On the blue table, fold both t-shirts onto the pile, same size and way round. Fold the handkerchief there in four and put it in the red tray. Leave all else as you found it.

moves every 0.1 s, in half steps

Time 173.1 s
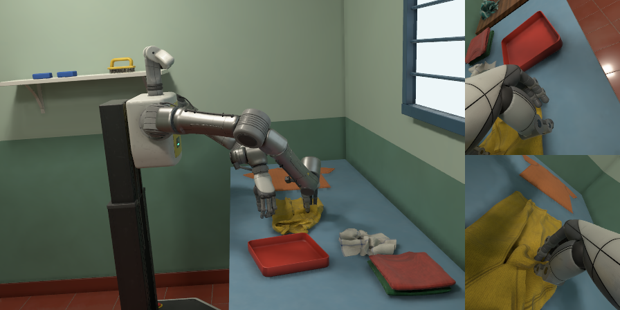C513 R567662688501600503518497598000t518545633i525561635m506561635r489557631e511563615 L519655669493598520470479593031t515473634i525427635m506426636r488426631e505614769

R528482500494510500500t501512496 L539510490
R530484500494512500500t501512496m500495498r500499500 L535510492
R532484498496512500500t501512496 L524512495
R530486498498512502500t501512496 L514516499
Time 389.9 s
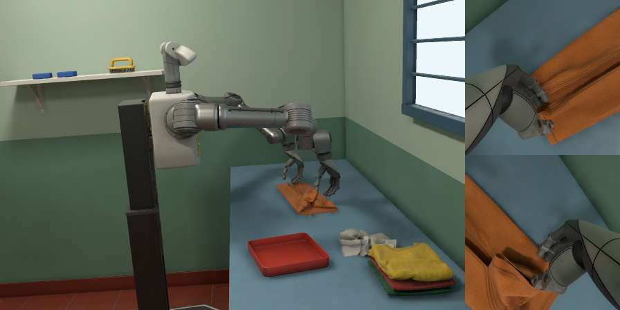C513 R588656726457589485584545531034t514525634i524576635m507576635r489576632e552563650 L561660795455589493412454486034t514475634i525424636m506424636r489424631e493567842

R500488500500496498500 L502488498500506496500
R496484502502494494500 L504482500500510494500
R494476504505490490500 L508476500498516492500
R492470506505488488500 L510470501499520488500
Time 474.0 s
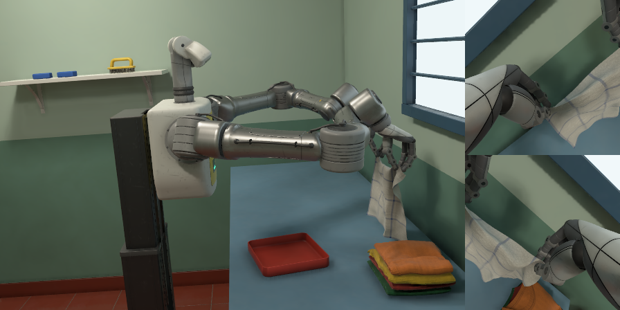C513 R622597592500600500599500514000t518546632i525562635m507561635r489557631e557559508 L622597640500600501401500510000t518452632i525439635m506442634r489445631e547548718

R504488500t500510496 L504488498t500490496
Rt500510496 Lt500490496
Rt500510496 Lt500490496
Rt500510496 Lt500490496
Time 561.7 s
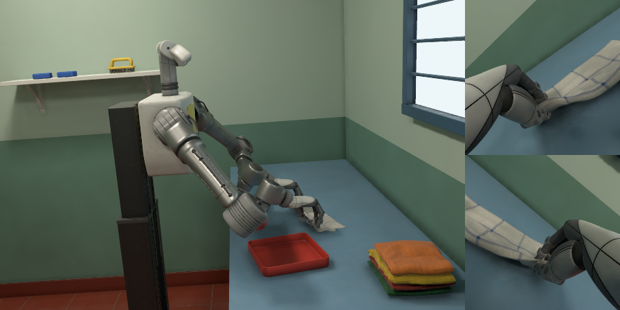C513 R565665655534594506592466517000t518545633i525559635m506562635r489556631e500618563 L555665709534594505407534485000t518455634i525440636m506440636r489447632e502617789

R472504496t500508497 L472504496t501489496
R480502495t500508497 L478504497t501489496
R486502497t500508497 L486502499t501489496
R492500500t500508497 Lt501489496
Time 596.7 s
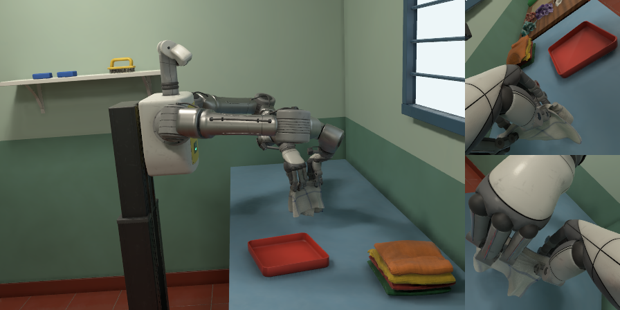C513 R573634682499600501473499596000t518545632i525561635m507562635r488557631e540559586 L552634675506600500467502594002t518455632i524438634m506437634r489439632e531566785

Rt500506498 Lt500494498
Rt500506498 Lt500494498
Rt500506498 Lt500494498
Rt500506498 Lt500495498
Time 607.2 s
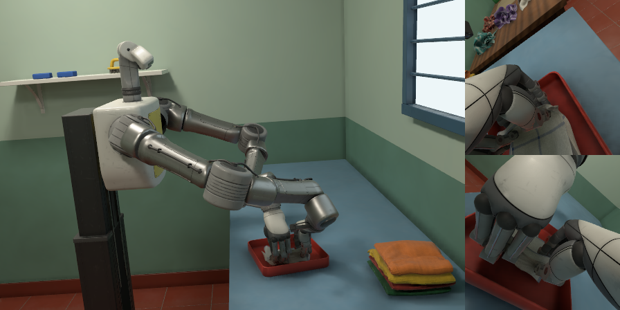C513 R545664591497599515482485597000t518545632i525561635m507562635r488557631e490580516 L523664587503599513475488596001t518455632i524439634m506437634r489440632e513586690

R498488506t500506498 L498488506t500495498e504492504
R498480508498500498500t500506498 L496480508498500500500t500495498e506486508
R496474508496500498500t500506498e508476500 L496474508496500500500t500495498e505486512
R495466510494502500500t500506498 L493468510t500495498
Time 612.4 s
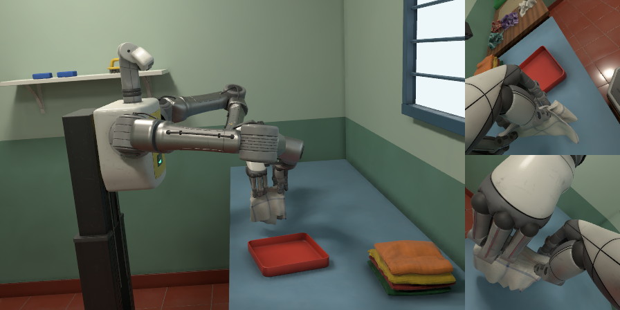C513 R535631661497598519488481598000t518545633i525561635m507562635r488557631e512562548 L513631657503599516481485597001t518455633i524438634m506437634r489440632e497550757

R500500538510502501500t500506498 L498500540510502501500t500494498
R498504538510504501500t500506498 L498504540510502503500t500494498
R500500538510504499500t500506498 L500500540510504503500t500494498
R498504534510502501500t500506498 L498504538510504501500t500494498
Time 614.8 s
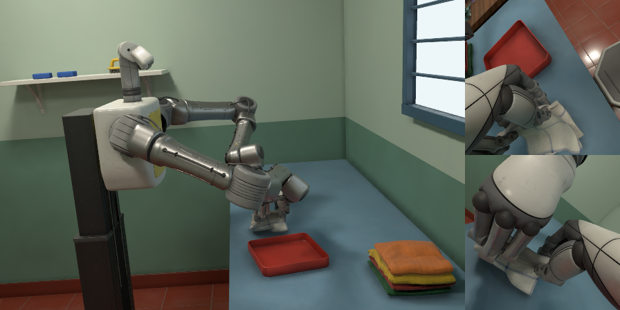C513 R535653655495593537490462592000t518545632i525561635m507562635r488557631e502590541 L513653652500594535482466592001t518455633i524438634m506437634r489440632e507564740

R496508466496496500500t500506498 L496510462496498500500t500494498
R498506466494496500500t500506498 L496508460494498500500t500494498
R500504466494496500500t500506498 L496506462492496498500t500494498
R500504466494496498500t500506498 L498504462492496498500t500494498
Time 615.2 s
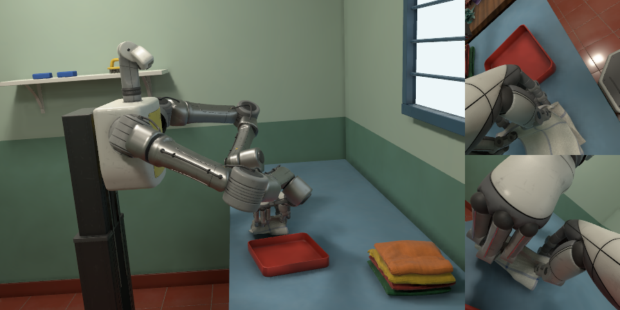C513 R535655648494594534487466593000t518545632i525561635m507562635r488557631e501590537 L513655644500595532480469593001t518455633i524438634m506437634r489440632e509569735

R500504468494498498500t500506498 L500504464494496498500t500494498
R500502470494498500500t500506498 L498502466494498500500t500494498
R499500476494498500500t500506498 L498500474494498500500t500494498
R499498484t500506498 L497500482t500494498
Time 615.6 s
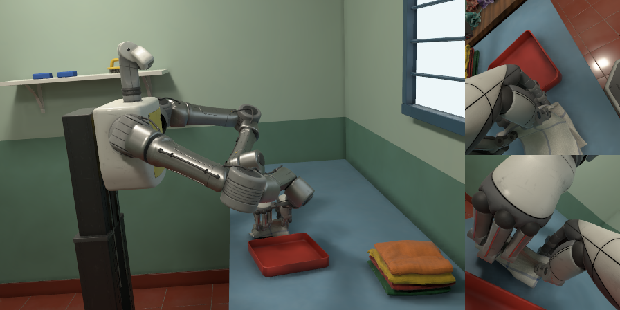C513 R536656641495595530485469594000t518545632i525561635m507562635r488557631e499588534 L513656637500596528478473594001t518455633i524438634m506437634r489440632e510573731

R498498492t500506498 L499498490t500494498
R500498498498500500500t500506498 L498498496t500494498
R500498500t500506498 Lt500494498
Rt500506498 Lt500494498
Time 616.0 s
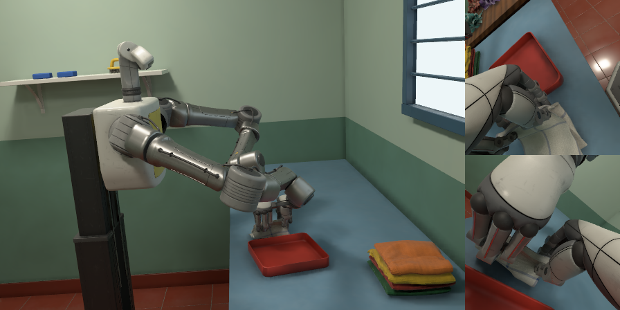C513 R536656640495596529485471594000t518545632i525561635m507562635r488557631e499588533 L513656636500596527478473594001t518455633i524438634m506437634r489440632e510573730

Rt500506498 L496498500t500494498
R498498500t500506498 L496498498t500494498
R498498498t500506498 L498498496t500494498
R500498494t500506498 L498498492498498498500t500494498
R501498488500498500500t500506498 L499498488t500494498
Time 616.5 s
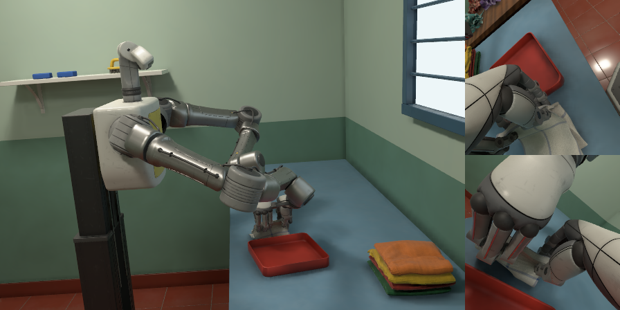C513 R536656639495596529485471594000t518545632i525561635m507562635r488557631e499588533 L514656635500596527477474594001t518455633i524438634m506437634r489440632e510574730

R501498484t500506498 L499498484t500494498
R501498482t500506498 L501498480t500494498
R501498480t500506498e498500496 L501500478t500494498
R501498480t500506498e500496496 L501500478t500494498
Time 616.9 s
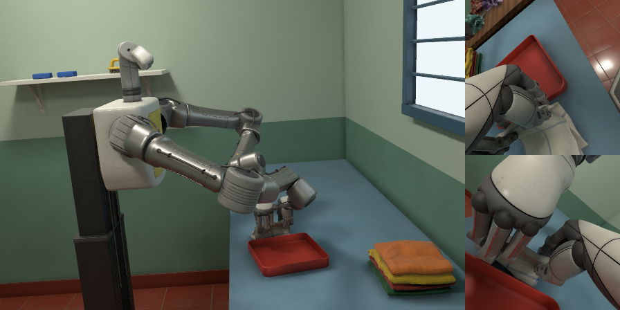C513 R537656635494596529484471594000t518545632i525561635m507562635r488557631e498588531 L514656631500596526477474594001t518455633i524438634m506437634r489440632e511575726

R503498480500498500500t500506498 L501498480498498500500t500494498
R503498480t500506498 L503498480t500494498
R503500482t500506498 L501500480t500494498
R503498482t500506498 L501498478t500494498
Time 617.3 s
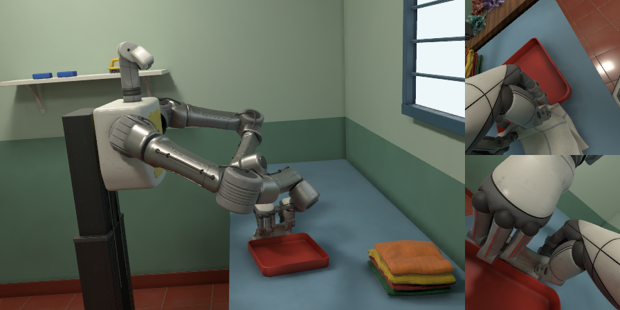C513 R538657631494596529483471594000t518545632i525561635m507562635r488557631e497588529 L515657626500597526476475594001t518455633i524438634m506437634r489440632e512576722

R503498480t500506498 L503498480500498498500t500494498
R503500478498498500500t500506498 L503500478t500494498
R503502480t500506498 L501500478498500500500t500494498
R503502480498500500500t500506498 L503502480t500494498
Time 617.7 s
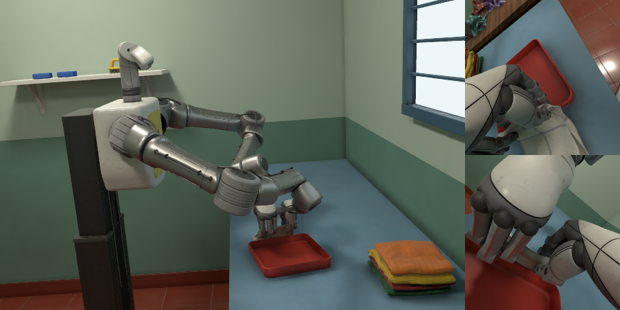C513 R539657627494596528482471594000t518545632i525561635m507562635r488557631e495588527 L516657622500597526475475594001t518455633i524438634m506437634r489440632e513577718

R503504480t500506498 L503504480t500494498
R505504480t500506498 L503504480498500498500t500494498
R505506482498500500500t500506498 L503506480t500494498
R505508482t500506498 L503508482498500500500t500494497
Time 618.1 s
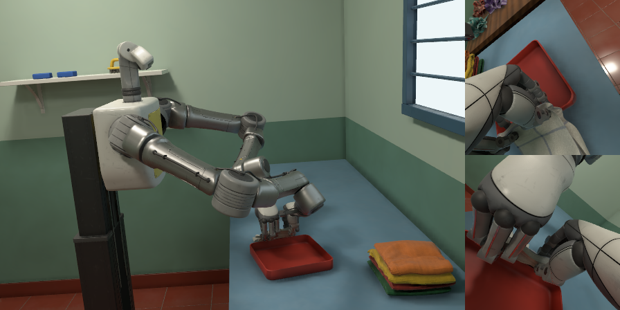C513 R540658622494596528482472594000t518545632i525561635m507562635r488557631e494588525 L518658617500597525475476594002t518455633i524438634m506436635r489440632e514578714

R503510484t500506498 L503510484496500500500t500494497m500503499
R503512484498500498500t500506498 L503512486t500493498
R503514486t500506498 L501516486t500493498
R505514486498500500500t500506498 L501518486t500493498e499510484
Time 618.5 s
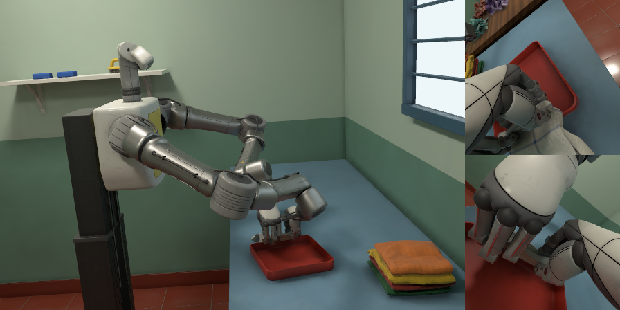C513 R541661619495596527482473595000t518544633i525561634m507562635r488557631e493589525 L519660614500597523475477594004t517457633i524437635m506435636r489439632e514580711

R505514484498500500500t500506498i499496499 L501520486498500498500t500492498e499512486
R505514486496500500500t500506498 L503516486t500493498
R503510486t500506498e502498502 L501512484496500500500t500494498
R503508484t500506498 L501508484t500494498
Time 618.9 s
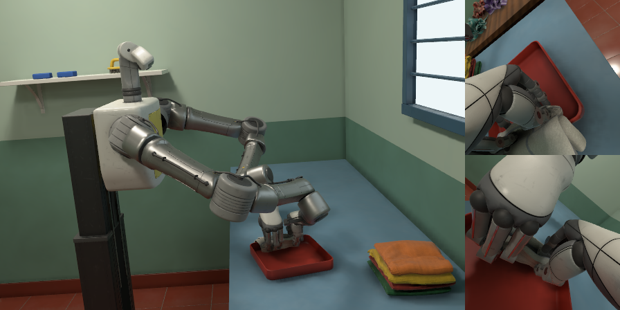C513 R542664615494597525482474595001t518544633i524560635m507562635r488557631e493590525 L520664610501597522475479595001t518455633i524438634m506437635r489440632e514583708

R501508482498500498500t500506498 L501508482t500494498
R501506482t500506498 L501506480498500498500t500494498
R503502480496500500500t500506498 L501504482496500498500t500494497
R503502480494500500500t500506498 L501502482494500498500t500494498
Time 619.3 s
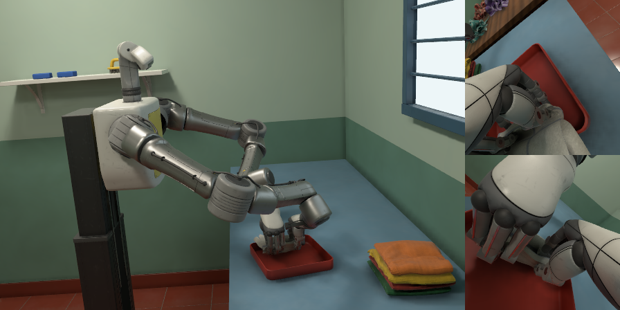C513 R543665611495597524482476595001t518544633i524560635m507562635r488557631e492590523 L521665606501598521475480595002t518455633i524438634m506437635r489440632e513585704

R503500482494500500500t500506498 L503500482494500500500t500494498
R503498482494500500500t500506498 L501500482494500500500t500493498
R503498480494500498500t500506498 L501498480494500498500t500493498
R503498480494500498500t500506498 L501500480494500498500t500493498
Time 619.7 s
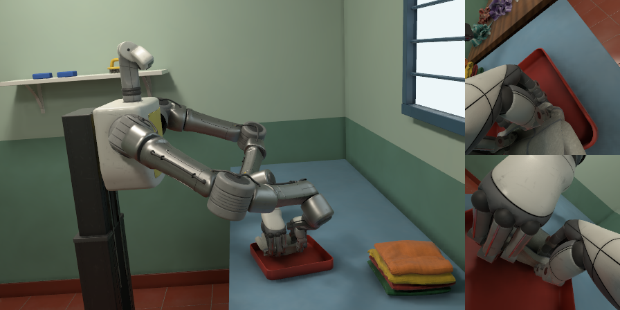C513 R544666606496598520482480596001t518544633i524561635m507562635r488557631e491588522 L522665601502599517475484596002t518455633i524439634m506437635r489440632e513587702

R503498480494500498500t500506498 L501500480494500498500t500494498
R503498482494500500500t500506498 L501498480494500498500t500494498
R503498482494500500500t500506498 L501498482492500498500t500493498
R503498482492500498500t500506498e506486500 L501500482492500500500t500494498
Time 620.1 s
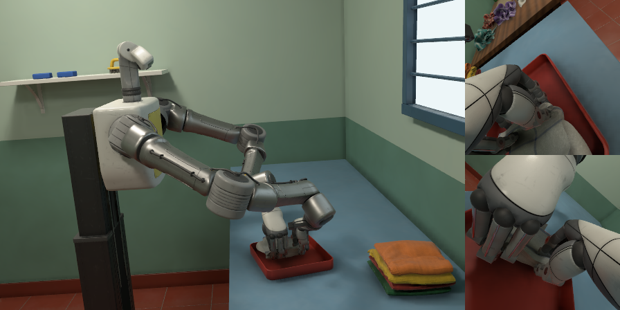C513 R545666601496599516482484597001t518544633i524561635m507562635r488557631e491587521 L523665597503599513475488596002t518455633i524438634m506436635r489440632e512589700

R503498482492500498500t500506498 L501500482492500500500t500494498
R503496482492500498500t500506498 L501498480492500498500t500493497i500504499
R503498480492500498500t500506498 L501498480490498497500t500493497
R503498480490500497500t500506498 L501500482490498497500t500494498
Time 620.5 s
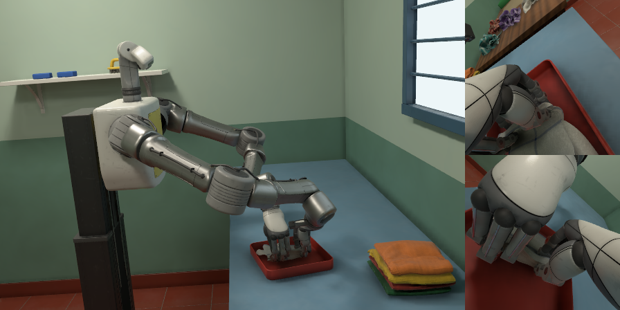C513 R546666597498599510481490598001t518544633i524560635m507562635r488557631e491584519 L524665592504600507475494597001t518455633i524439634m506436635r489440632e511592699

R503496482492500500500t500506498 L501500482492500498500t500493498
R503496484492500500500t500506498 L501498484492500498500t500493498
R503498486494500498500t500506498 L501498486494500498500t500493498
R500498492496500498500t500506498 L501500490494500498500t500493498r500502500
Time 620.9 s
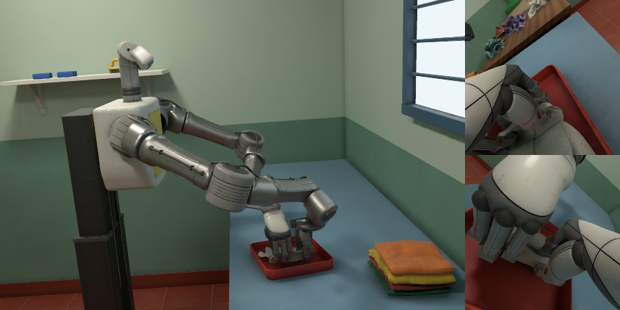C513 R547666593499600505481495598001t518544633i524561635m507562635r488557631e491582519 L525665588505600502475499597002t518455633i525439634m506436635r489439632e510594697

R498498496496500500500t500506498 L498500494t500493498
R498498498t500506498 Lt500493498
Rt500506498 Lt500493498m500504499r500502499
Rt500506498 Lt500493497
Rt500506498 Lt500493497
Rt500506498 Lt500493498
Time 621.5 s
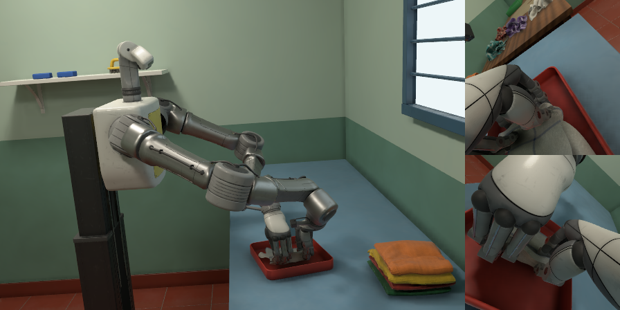C513 R547666592499600503481497598001t518544633i524560635m507562635r488557631e491581518 L525665587506600501475501597001t518455633i525439634m506437635r489440632e509595697

R500494502t500506498 L498494502t500493498i499504499
R500488504t500506498 L498488502t500492498
R498478506t500506498 L498480504t500492498
R498470506498502498500t500506498 L496472506498500500500t500492497r500502500
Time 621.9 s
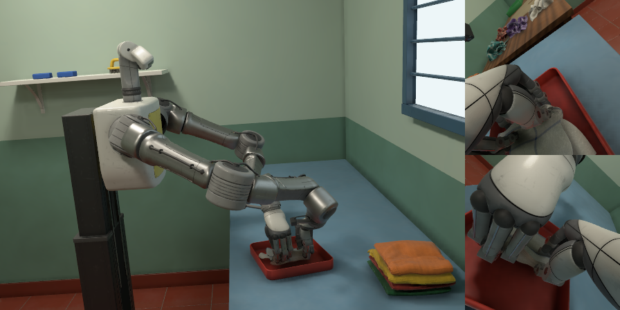C513 R547664592499600503481497598001t518544633i524560635m507562635r488557631e491580518 L525663587506600500475501597001t518455633i524439635m506437635r489441632e510594698

R498464506t500506498e504478496 L496466508t500492497i500505499m500504499
R495460510t500506498e508474498 L495462510t500492497r500502500e512470509
R497458510t500506498 L495458510t500492497
R497458512498500500500t500506498 L495460510t501491497i499505498r500502499
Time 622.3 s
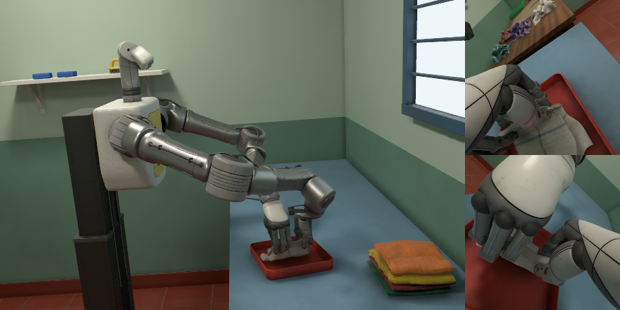C513 R547656593500600502482498598000t518544633i524561635m507561635r488557631e491575516 L524656589506600500475502597000t518455634i525439635m506438635r489442632e512589700

R497460512t500506498 L495460512498500502500t501491497
R497460514t500506498 L495460514t501491497
R495460516t500506498 L495460516t501491497
R495458518t500506498 L495460516t501491497
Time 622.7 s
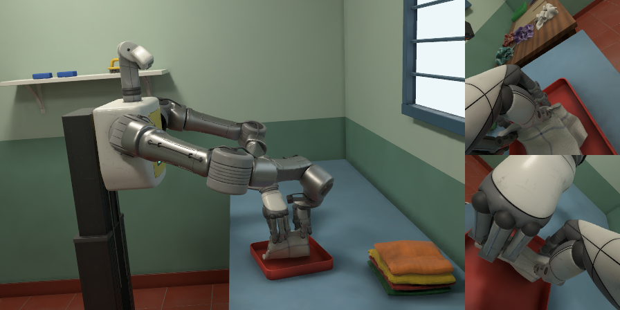C513 R546648596500600502482498598000t518544633i524561635m507561635r488557631e492570516 L524648591505600499475503597000t518455634i524440635m506438635r489442632e513584704

R495458518t500506498 L495460516t501491497
R495460518t500506498 L493462518t501491497
R495462518t500506498 L495462520t501491497
R495462520t500506498e510478507 L493460520t501491497
